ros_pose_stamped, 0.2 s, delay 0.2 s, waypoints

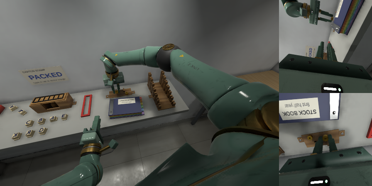R 606 -182 50, 0 0 -100, 29 96 0, 19. L 446 -20 83, 90 -42 -10, -9 4 -100, 12. Base. Head -33 46. Camera 134 -45 514, 58 -38 -72, -55 -83 0
right_pose: {position: {x: 0.6064, y: -0.1820, z: 0.0502}, orientation: {x: 0.146, y: 0.989, z: 0.002, w: 0.000}}
right_gripper: {position: 0.0190}
left_pose: {position: {x: 0.4463, y: -0.0197, z: 0.0827}, orientation: {x: -0.399, y: 0.624, z: -0.566, w: 0.361}}
left_gripper: {position: 0.0121}
base: {forward: 0.0000, left: 0.0000, turn_left: 0.000}
head: {pan: -0.584, tilt: 0.799}

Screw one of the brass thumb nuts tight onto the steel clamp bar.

right_pose: {position: {x: 0.5646, y: -0.1364, z: 0.0802}, orientation: {x: 0.151, y: 0.989, z: 0.003, w: -0.004}}
right_gripper: {position: 0.0000}
left_pose: {position: {x: 0.4458, y: -0.0205, z: 0.0830}, orientation: {x: -0.400, y: 0.622, z: -0.568, w: 0.361}}
base: {forward: 0.0002, left: 0.0004, turn_left: 0.000}
head: {pan: -0.571, tilt: 0.799}
